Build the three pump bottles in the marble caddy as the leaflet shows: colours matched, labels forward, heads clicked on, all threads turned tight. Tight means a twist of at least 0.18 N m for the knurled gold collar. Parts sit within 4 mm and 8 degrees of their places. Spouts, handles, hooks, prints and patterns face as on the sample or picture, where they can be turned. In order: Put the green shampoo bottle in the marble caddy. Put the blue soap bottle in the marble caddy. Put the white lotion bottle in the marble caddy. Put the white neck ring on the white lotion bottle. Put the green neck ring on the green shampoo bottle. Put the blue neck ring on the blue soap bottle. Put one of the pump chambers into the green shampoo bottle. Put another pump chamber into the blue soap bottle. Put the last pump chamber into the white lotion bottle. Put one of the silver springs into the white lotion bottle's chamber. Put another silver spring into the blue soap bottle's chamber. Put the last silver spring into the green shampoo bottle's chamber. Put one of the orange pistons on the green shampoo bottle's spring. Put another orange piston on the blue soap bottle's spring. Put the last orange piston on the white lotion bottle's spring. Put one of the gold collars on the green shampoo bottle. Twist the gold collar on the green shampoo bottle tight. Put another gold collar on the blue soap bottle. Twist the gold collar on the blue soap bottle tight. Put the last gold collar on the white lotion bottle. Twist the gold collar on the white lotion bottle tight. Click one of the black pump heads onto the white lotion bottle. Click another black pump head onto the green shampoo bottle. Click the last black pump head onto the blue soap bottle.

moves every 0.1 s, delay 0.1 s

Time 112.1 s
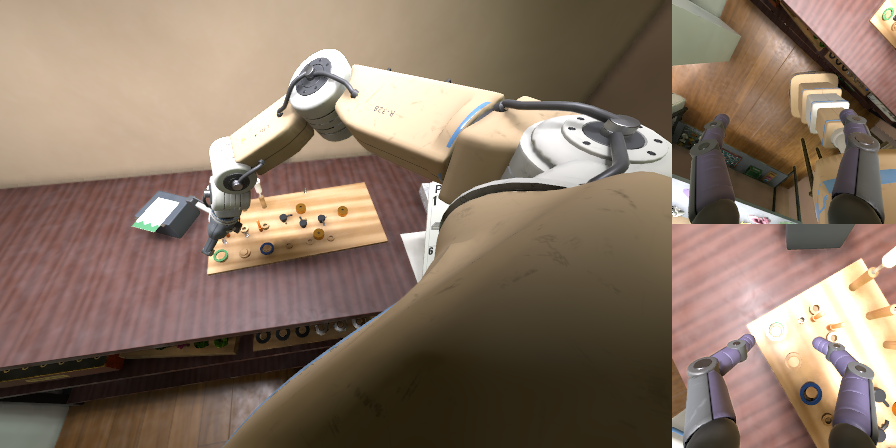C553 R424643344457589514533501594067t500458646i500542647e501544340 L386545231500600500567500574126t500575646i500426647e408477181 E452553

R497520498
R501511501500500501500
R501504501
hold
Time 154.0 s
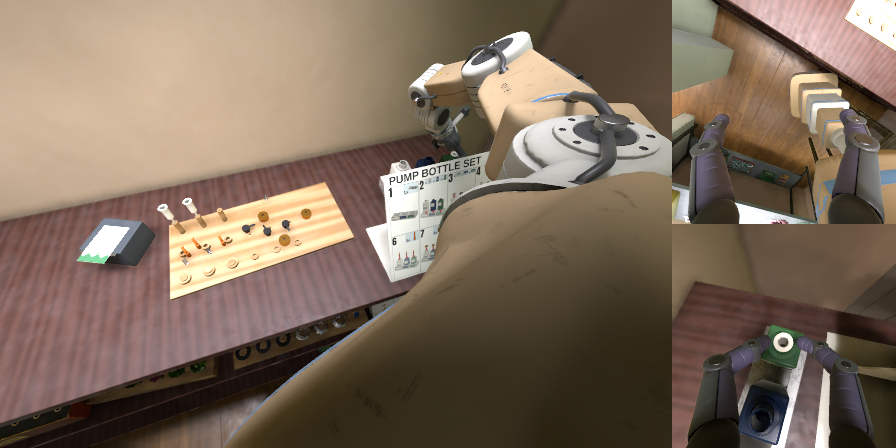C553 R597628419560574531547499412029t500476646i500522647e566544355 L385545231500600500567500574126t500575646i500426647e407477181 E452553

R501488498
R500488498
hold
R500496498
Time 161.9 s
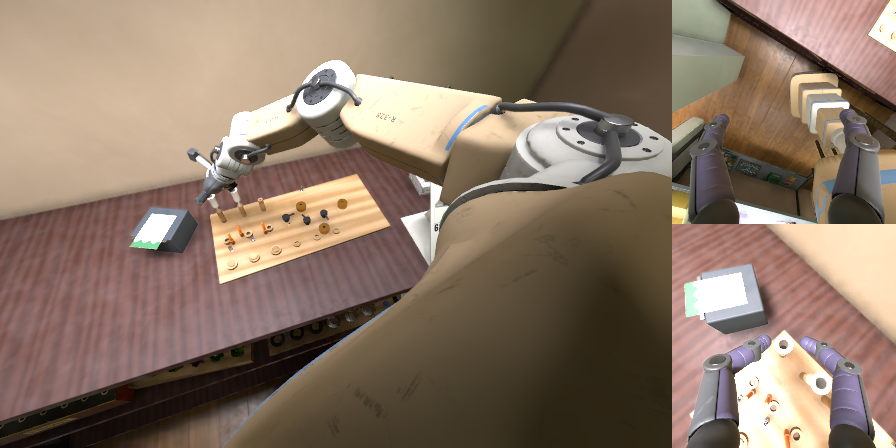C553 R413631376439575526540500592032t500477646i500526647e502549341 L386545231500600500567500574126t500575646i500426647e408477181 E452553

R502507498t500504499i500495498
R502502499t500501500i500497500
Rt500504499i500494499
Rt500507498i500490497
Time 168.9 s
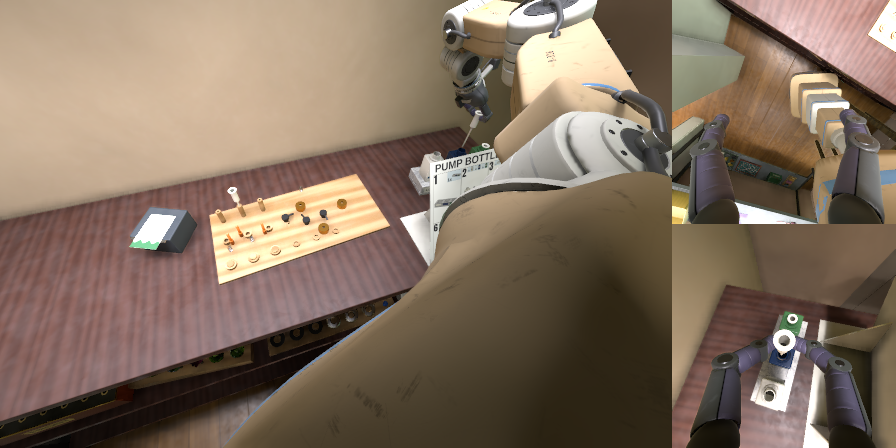C553 R604601424559574531547500412012t500485645i500514646e573532353 L385545231500600500567500574126t500575646i500426647e407477181 E452553

R500515497499500498500
R500522497
R501525498
R500526498
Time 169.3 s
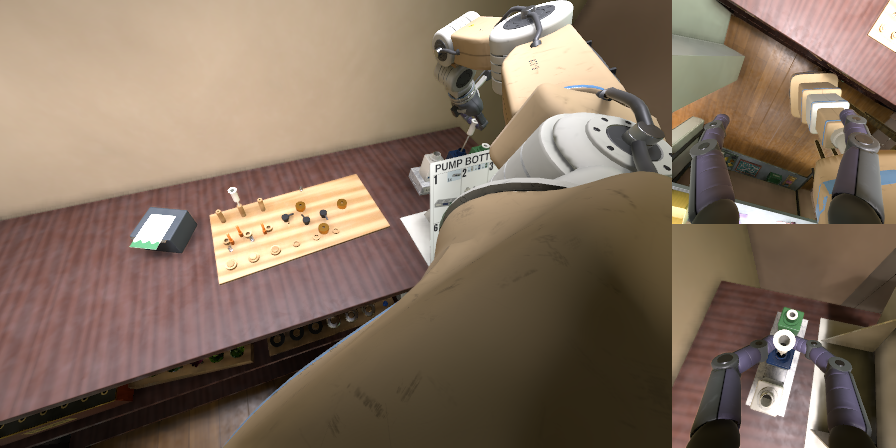C553 R605608424561573530547498412012t500485645i500514646e570535354 L385545231500600500567500574126t500575646i500426647e407477181 E452553

R500525497
R500525497
R500525498
R500521498
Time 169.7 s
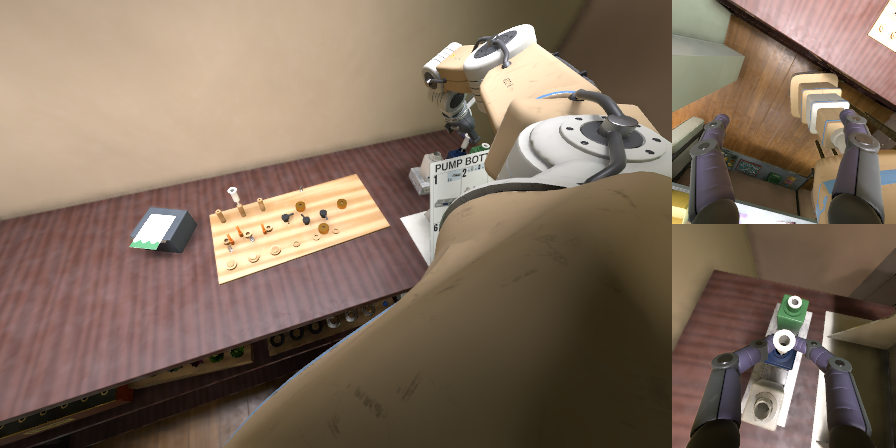C553 R605621424561573530547498412012t500485645i500514646e566542355 L385545231500600500567500574126t500575646i500426647e407477180 E452553

R499517498
R499510498
R500505498
hold
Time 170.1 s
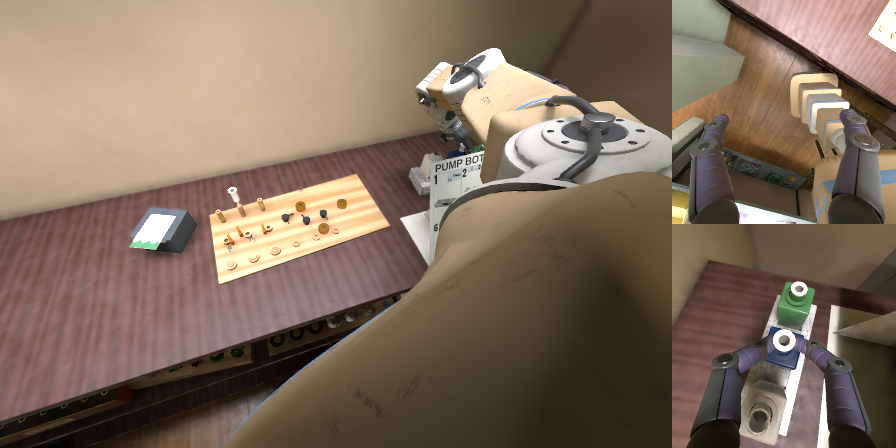C553 R605628424561573530547498412012t500485645i500514646e561549355 L385545231500600500567500574126t500575646i500426647e407477180 E452553

hold
hold
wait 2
R501497496
hold
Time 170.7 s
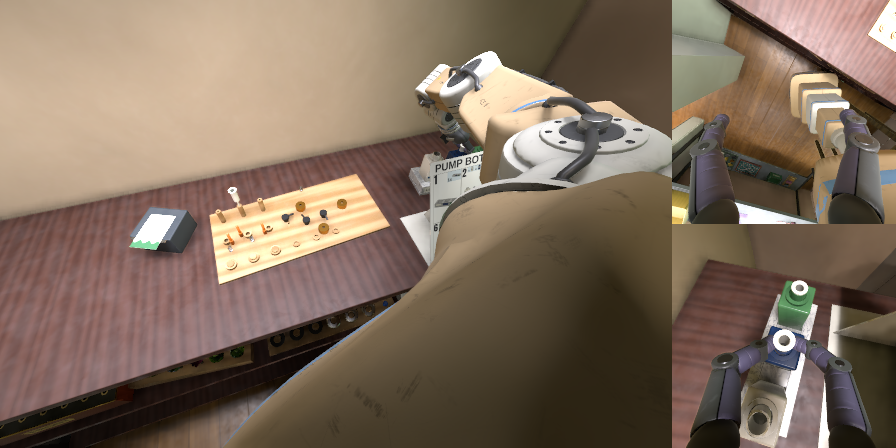C553 R605628424560574531547498412012t500485645i500514646e560551355 L385545231500600500567500574126t500575646i500426647e407477180 E452553

hold
hold
Rt500507497i500489496
Rt500502499i500496499
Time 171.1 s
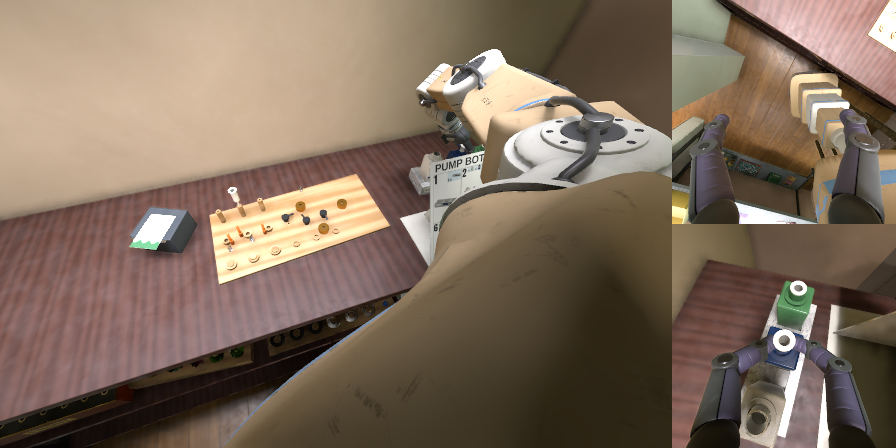C553 R605628424560574531547498412012t500485645i500514646e561550355 L385545231500600500567500574126t500575646i500426647e407477180 E452553

Rt500499500i500501500
Rt500497500i500503500
Rt500495500i500505500
Rt500493500i500507500
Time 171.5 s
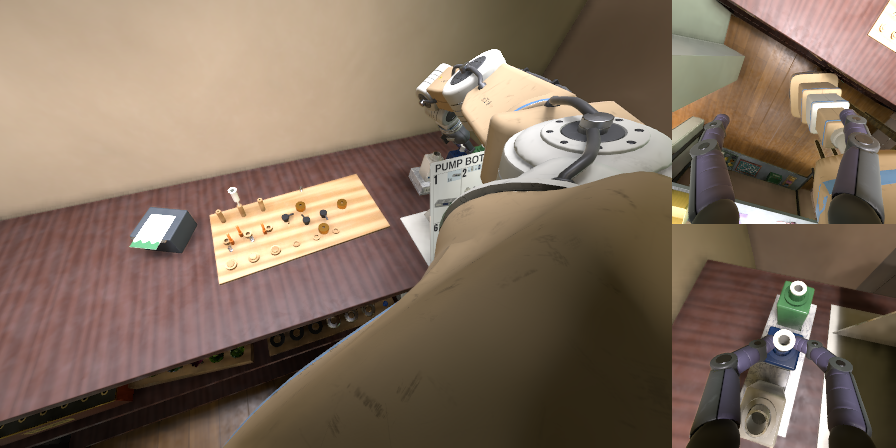C553 R605628424560574531547498412016t500483646i500516646e561550355 L385545231500600500567500574126t500575646i500426647e407477180 E452553

hold
Rt500497500
hold
hold
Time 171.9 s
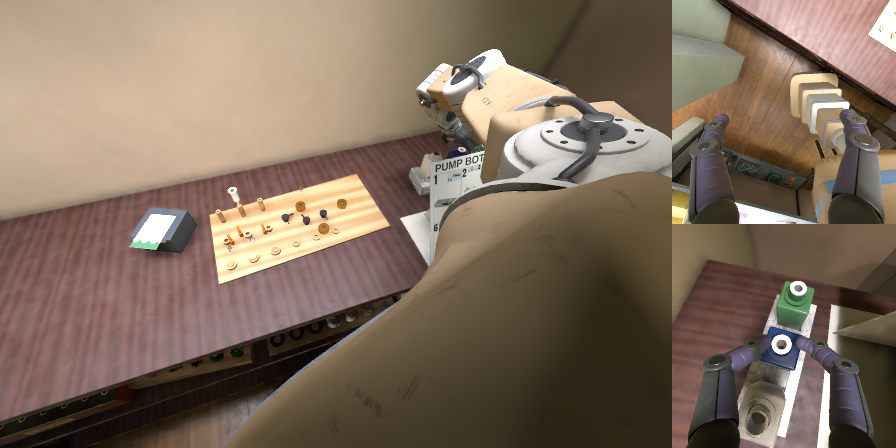C553 R605628424560574531547498412029t500477646i500522646e561550355 L385545231500600500567500574126t500575646i500426647e407477180 E452553

Ri500500501
hold
Rt500498500i500502500
R499492498t500492501i500508500
R498483497
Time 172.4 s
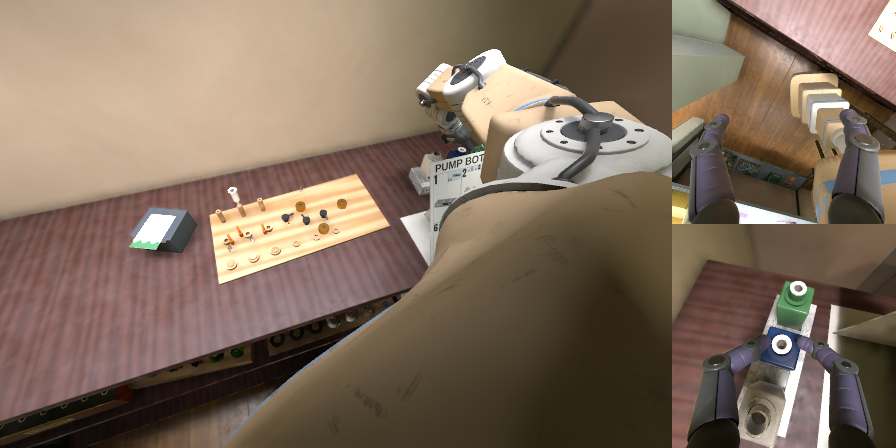C553 R605628424560574531547498412031t500476646i500524647e561550355 L385545231500600500567500574126t500575646i500426647e407477180 E452553

R487476494499499500500
R470473489498498500500t500498500
R453475486496494501500
R441483483493490502500
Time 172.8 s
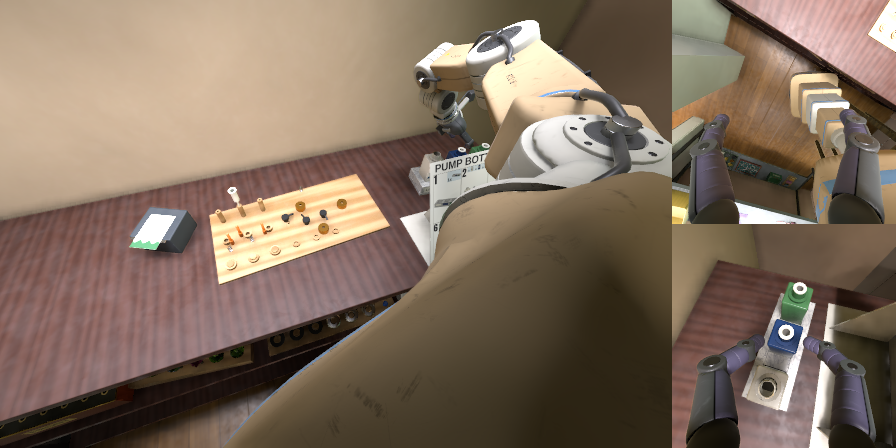C553 R596619422559574531549497413045t500469646i500530647e566541355 L385545231500600500567500574126t500575646i500426647e407477180 E452553

R434490482489485503500
R433495481487481504500
R434497481487478505500
R433498481487477506500
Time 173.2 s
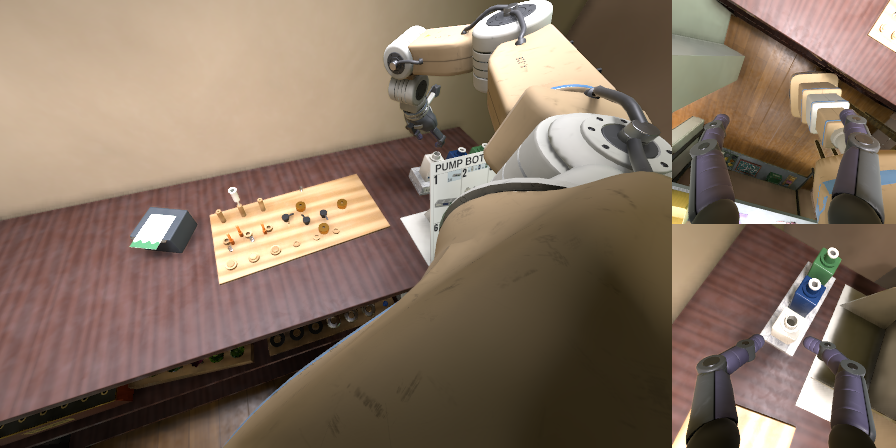C553 R568615415547582532569488429045t500469646i500531647e564535356 L385545231500600500567500574126t500575646i500426647e407477181 E452553

R432498481488477506500e478490503
R433498481490476505500e476491504
R433498481491475505500e476494503
R433499481492475506500e477495502
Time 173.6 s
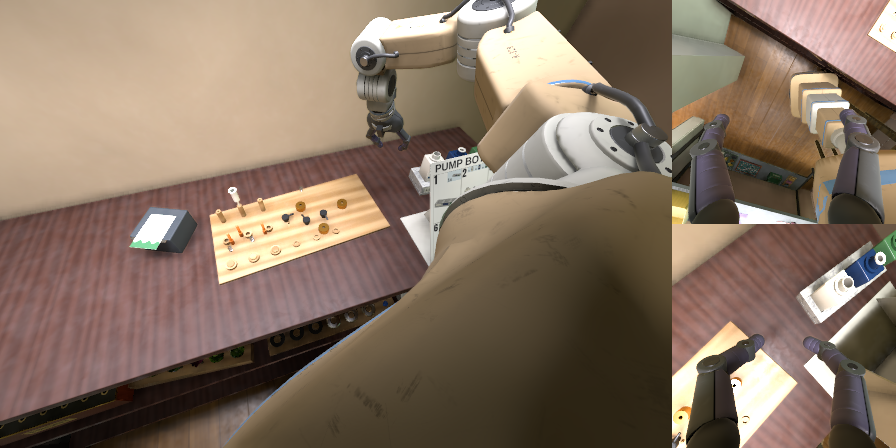C553 R538615408529590532591485460045t500469646i500531647e557531357 L385545231500600500567500574126t500575646i500426647e407477181 E452553

R433498481493475506500
R435498481495475505500
R434499481497475505500
R433498481498474506500
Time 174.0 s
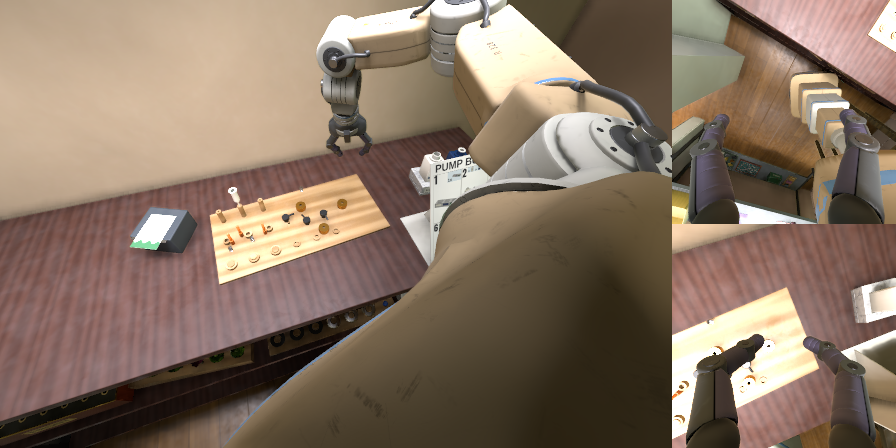C553 R508615401510594532599490498045t500469646i500531647e547529358 L386545232500600500567500574126t500575646i500426647e407477181 E452553

R434498482499474506500
R435498482500475506500
R434498482501475506500
R434498482503474506500
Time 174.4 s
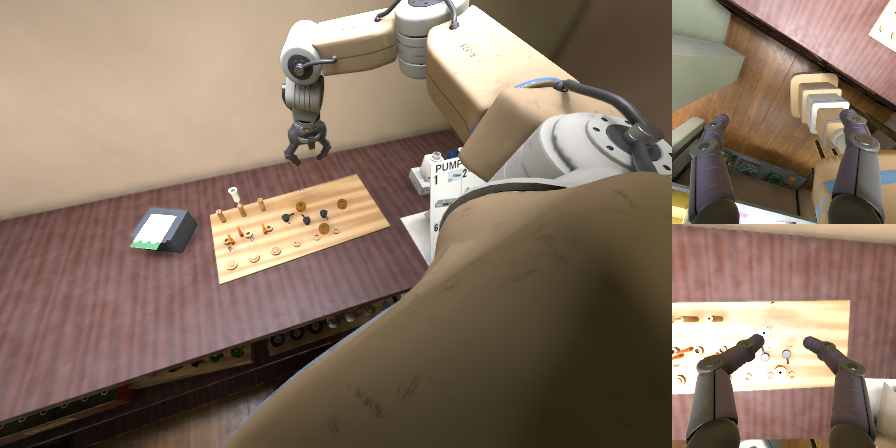C553 R479615394491595531593497536045t500469646i500531647e535529357 L386545231500600500567500574126t500575646i500426647e407477180 E452553

R436499482504475506500
R435500482505476507500
R437503484506479506500
R438507484506482505500
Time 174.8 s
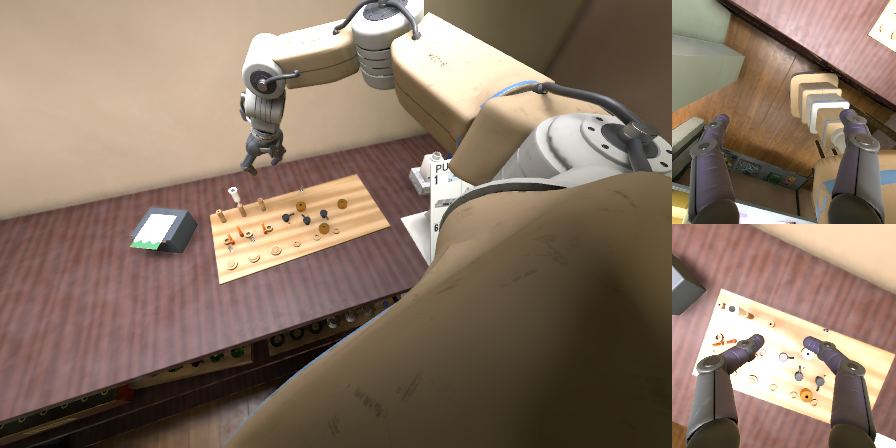C553 R450616386472591530574501567045t500469646i500531647e521531353 L386546231500600500567500574126t500575646i500426647e407477180 E452553

R447513486504488504500
R461519489503494502500
R479520494502497501500
R493516498
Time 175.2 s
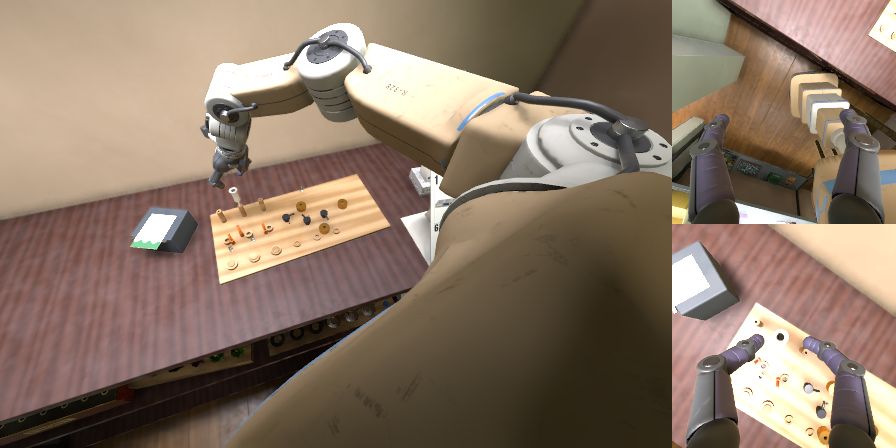C553 R429623381464589529562500578045t500469646i500531647e504538343 L386546231500600500567500574126t500575646i500426647e408477181 E452553

R501509500
R503503500
hold
hold
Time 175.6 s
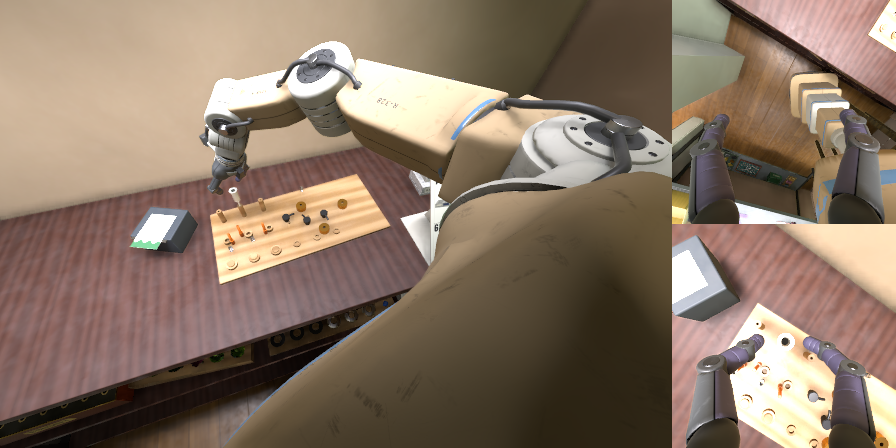C553 R427627381463588529562500579045t500469646i500531647e500542341 L386545231500600500567500574126t500575646i500426647e408477180 E452553

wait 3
R503499500
R504500501
hold
hold
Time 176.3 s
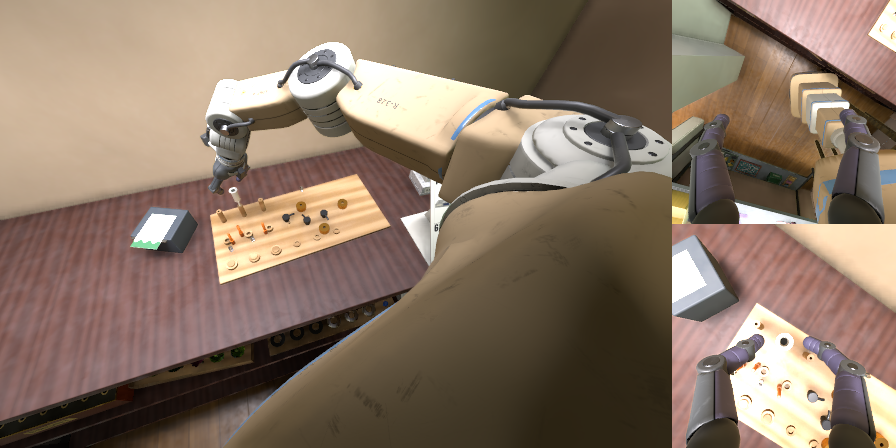C553 R428627382463588529562500579045t500469646i500531647e501543341 L386546231500600500567500574126t500575646i500426647e408477180 E452553

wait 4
R502502498t500506500i500495500
R502508498
R501512498t500506500i500495500
R501512498500500501500t500505500i500495500
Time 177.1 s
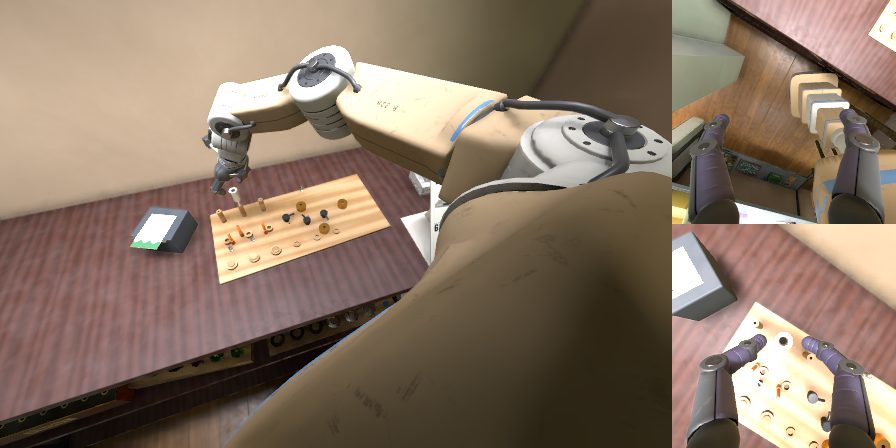C553 R428629382464588529562500578038t500473646i500528647e500544340 L386546231500600500567500574126t500575646i500426647e408477180 E452553

R502510499i500495500
R502507499t500504499i500495499
R502503498t500501500i500497500
Ri500499500
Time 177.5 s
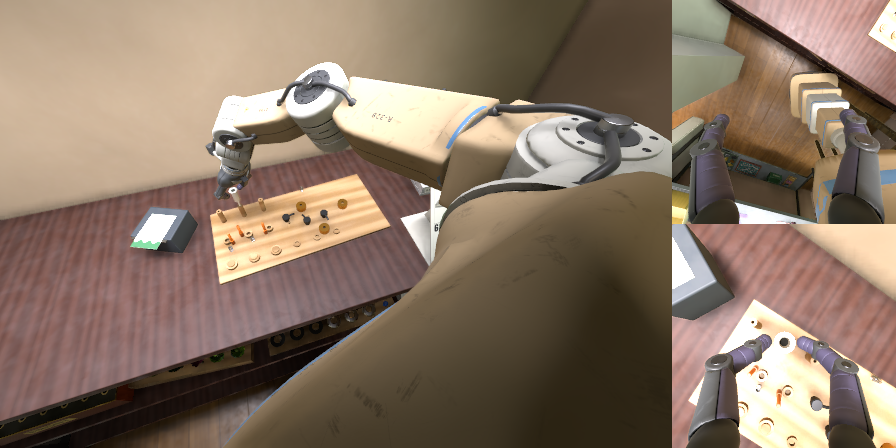C553 R428634381463588529562500578028t500478646i500522647e499548338 L386546231500600500567500574126t500575646i500426647e408477180 E452553

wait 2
Rt500506500i500495500
hold
Rt500506500
Rt500506500i500495500
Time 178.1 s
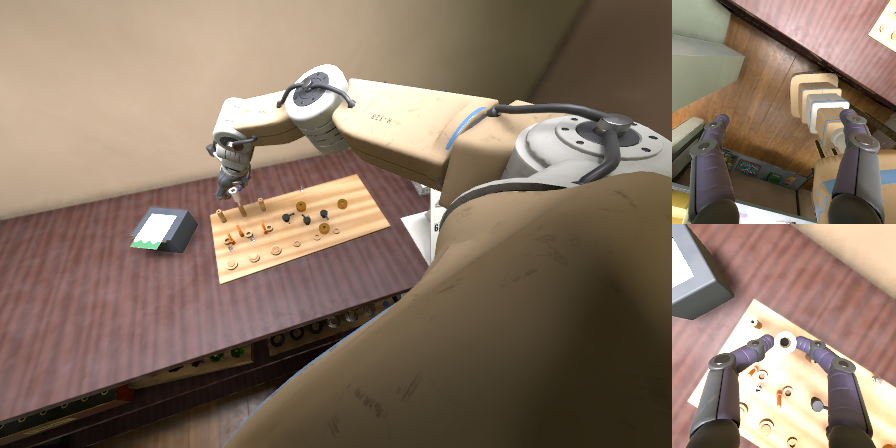C553 R428634381463588529562500578019t500482646i500518647e499548338 L386546231500600500567500574126t500575646i500426647e408477180 E452553

Rt500506500i500498500
Rt500503498i500495498
Rt500506496i500488495
Rt500509495i500482492
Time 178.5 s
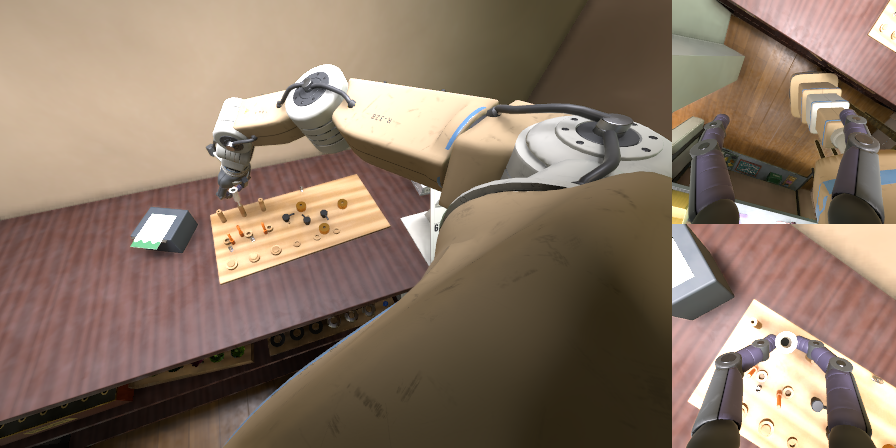C553 R428634381463588529562500578015t500486647i500518647e499548338 L386546231500600500567500574126t500575646i500426647e408477180 E452553

Rt500510496
Rt500508497i500487495
Rt500505498i500493498
Rt500504499i500494499
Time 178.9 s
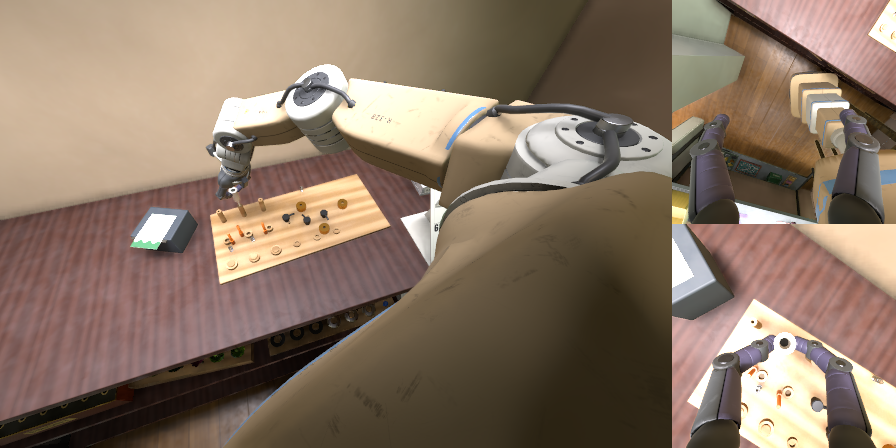C553 R428634381463588529562500578013t500486646i500515646e499548338 L386546231500600500567500574126t500575646i500426647e408477180 E452553

hold
R503497499i500493498
R503490499
R502481499
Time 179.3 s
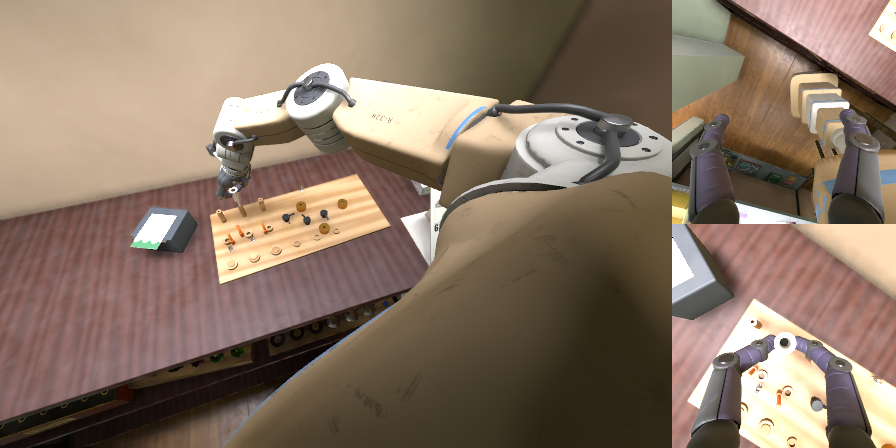C553 R428634381463588529562500578014t500485646i500516646e499548338 L386546231500600500567500574126t500575646i500426647e408477180 E452553

R502472499
R502466499
R502463498
R504462499
